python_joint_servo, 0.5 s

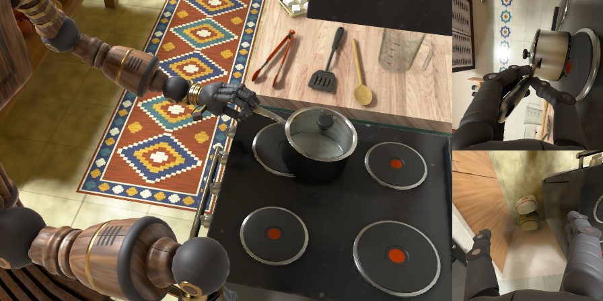R joints 53 0 61 0 -114 -90, 700 -236 1114, 0 0 -100, 0 100 0, 126, tips 0 -75 145, 23 74 147, 0 74 147, -23 74 147. L joints -12 26 84 5 28 21, 580 394 1018, 98 -13 16, 16 -2 -99, 8, tips 0 12 143, 23 -2 141, 0 -13 145, -23 -1 142. Torso joints 917. Camera 843 -547 1977, -22 62 -76, 94 34 1
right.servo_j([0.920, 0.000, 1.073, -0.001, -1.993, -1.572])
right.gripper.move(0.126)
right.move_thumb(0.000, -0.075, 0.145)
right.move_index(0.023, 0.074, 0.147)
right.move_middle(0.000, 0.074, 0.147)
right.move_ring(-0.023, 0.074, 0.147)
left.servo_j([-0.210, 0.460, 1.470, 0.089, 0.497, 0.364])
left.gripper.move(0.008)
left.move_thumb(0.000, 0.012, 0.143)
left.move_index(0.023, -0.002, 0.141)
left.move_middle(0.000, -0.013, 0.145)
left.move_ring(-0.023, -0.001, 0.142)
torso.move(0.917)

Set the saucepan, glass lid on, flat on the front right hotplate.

right.servo_j([0.915, 0.001, 1.082, 0.001, -1.997, -1.572])
left.servo_j([-0.195, 0.447, 1.445, 0.107, 0.569, 0.336])
left.gripper.move(0.000)
left.move_thumb(0.000, -0.011, 0.130)
left.move_index(0.023, -0.001, 0.141)
left.move_middle(0.000, -0.002, 0.141)
